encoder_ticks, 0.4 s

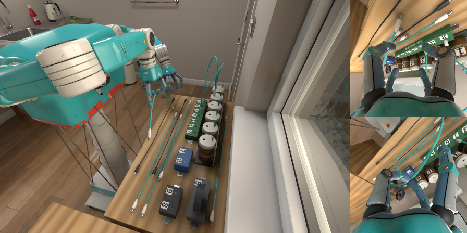R joints 106 31 -80 105 100 -80 91, 369 3 280, 10 3 -99, 99 8 10, 0, tips 0 -7 112, 76 0 122, 0 7 112, -75 0 122. L joints 8 74 -24 139 57 -56 -30, 362 274 141, 45 -39 -80, 8 91 -40, 72, tips 0 42 123, 43 0 123, 0 -43 123, -43 0 123. Torso joints 472. Base. Camera 628 -539 672, -24 72 -66, 96 29 -4
3251,2397,1135,3244,3190,1138,3080,0,0,-7,112,76,0,122,0,7,112,-75,0,122,2142,2890,1778,3625,2695,1411,1702,72,0,42,123,43,0,123,0,-43,123,-43,0,123,472,0,0,2048

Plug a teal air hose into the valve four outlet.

3331,2346,1204,3083,3282,1066,3107,0,0,1,106,76,0,122,0,-5,103,-76,0,122,2142,2890,1778,3626,2695,1410,1703,72,0,43,123,43,0,123,0,-43,123,-43,0,123,472,0,0,2048
